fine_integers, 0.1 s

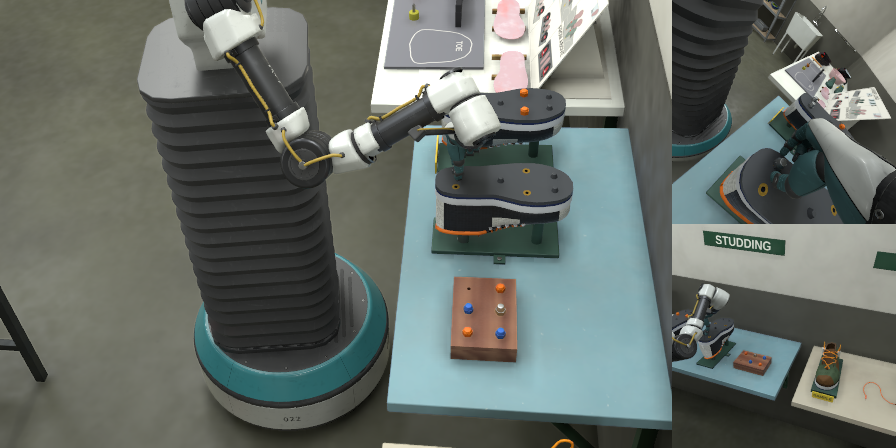R 435 -292 181, 0 0 -100, -3 100 0, 15, tips 15 26 125, 15 68 126, 6 44 74, -10 40 66, -21 39 59. Base. Camera 264 -1600 1338, -4 71 -70, 100 -2 -8
43518,-29229,18089,-503,31394,78,1472,1538,2600,12470,1522,6792,12566,616,4354,7416,-975,3996,6568,-2138,3861,5904,0,0,0

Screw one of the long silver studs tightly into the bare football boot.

43485,-29303,18030,-228,31463,-1,844,1538,3200,12470,1522,6192,12566,606,4375,7430,-984,4056,6535,-2113,3864,5911,1,2,2
